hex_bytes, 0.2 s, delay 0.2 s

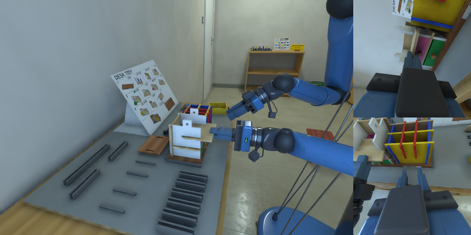R 211 335 743, -81 57 8, 9 0 100, 28. L 116 338 602, -95 0 30, 0 100 0, 5. Base. Camera 1267, -1 42 91, 100 4 0

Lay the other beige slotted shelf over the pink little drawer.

800800800800800800B4480680682C80C800804FFF800800800
